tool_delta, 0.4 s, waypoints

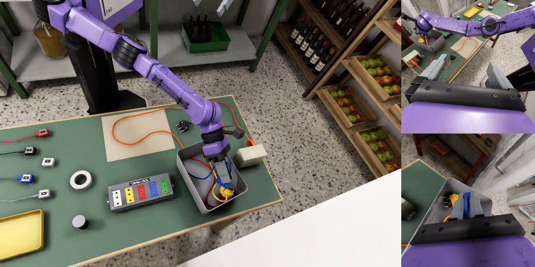R 189 655 257, 41 56 -72, -49 -53 -70, 14. L 99 435 793, -48 54 -69, -76 14 64, 94. Camera 792, 14 84 52, 99 -16 0

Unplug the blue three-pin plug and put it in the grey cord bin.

R438484531495492489486 L501500500
